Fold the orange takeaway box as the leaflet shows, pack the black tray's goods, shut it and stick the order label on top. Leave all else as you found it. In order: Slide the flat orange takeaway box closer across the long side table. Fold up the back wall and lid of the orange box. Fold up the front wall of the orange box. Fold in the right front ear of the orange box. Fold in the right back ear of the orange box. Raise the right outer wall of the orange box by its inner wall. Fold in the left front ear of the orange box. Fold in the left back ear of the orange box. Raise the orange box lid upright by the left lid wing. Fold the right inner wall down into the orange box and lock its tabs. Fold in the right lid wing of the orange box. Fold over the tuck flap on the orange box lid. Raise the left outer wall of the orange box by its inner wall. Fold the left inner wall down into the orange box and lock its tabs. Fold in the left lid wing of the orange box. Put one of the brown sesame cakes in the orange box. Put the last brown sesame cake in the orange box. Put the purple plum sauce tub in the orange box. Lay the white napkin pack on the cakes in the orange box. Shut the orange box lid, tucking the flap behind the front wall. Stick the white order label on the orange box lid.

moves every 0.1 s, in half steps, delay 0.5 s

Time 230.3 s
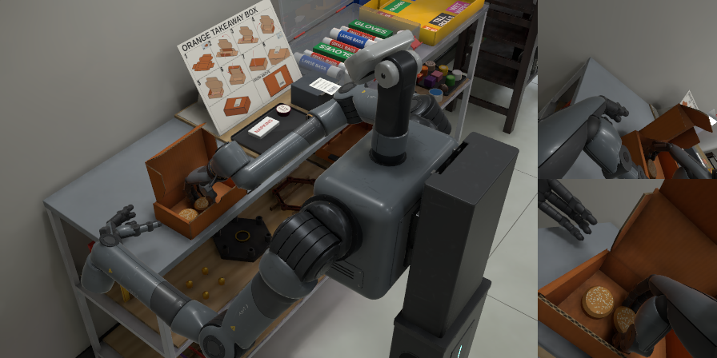C540 R451792577500600500421500562043t516515623i526574624m506576624r485570621e553727599 L417778547571510570570474433096t517512622i529395624m506394625r482394621e476765448

hold
Rt502507500r500499500
R502500501t501506500i500497500m500498500 L502498501
R502498501t500502500i500499500m500499500
R502494501t499500500i500501500m500501500r500501500
R500480500t499499500m500501500r500502500 L500500500
R500462500t500498500i500502500m500502500r500503500
R503440500t500497500i500502500m500502500r500504500
R512424501t500495500i500505500m500504500r499506500e509462517
R544430506t500494500i501509500m500507500r499513500
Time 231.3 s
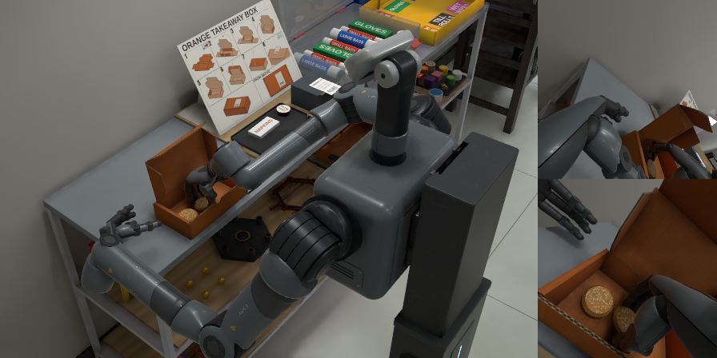C540 R451792578500600500421500562044t517515624i526574625m506576625r485569621e553727599 L417777547571510570570474433096t517512622i529395624m506394625r482394621e476765447

R582450515r499512500
R607472534m500504500r499509500
R614486552t501500500i500502500m500502500e618462527
R608494572
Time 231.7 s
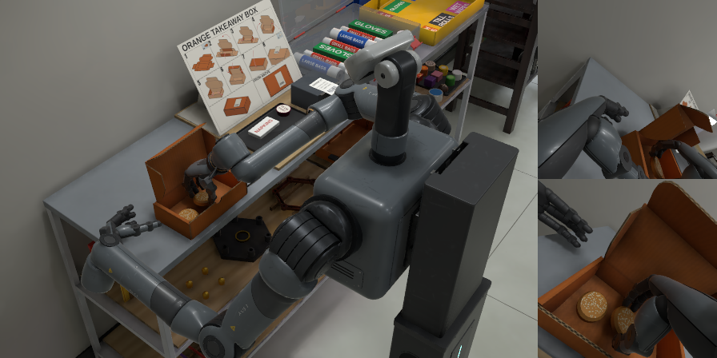C540 R451784578500600500421500562048t516513624i526576624m506578625r485572621e554724600 L417777547571510570570474433096t517512622i529395624m506394625r482394621e476765448

R598500592
R579502608498498499500
R560502619498492499500
R544504627501488498500
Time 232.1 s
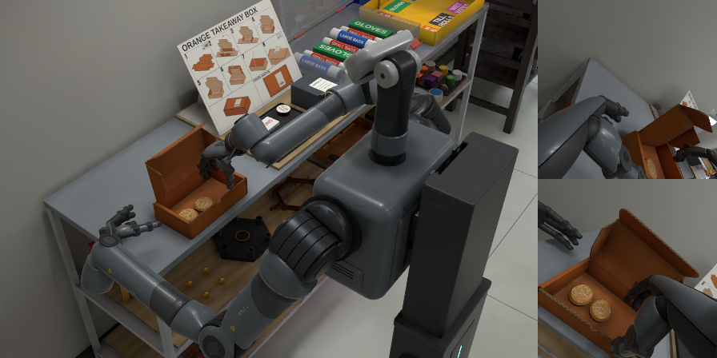C540 R466773581500600500421500562061t516507624i527585624m506585625r484585621e568717607 L417777547571510570570474433096t517512622i529395624m506394625r482394621e476765448

R535502632501486498500e537460491
R531502634500484500500e522466494
R530500636500484500500e510476497
R531504634500484500500
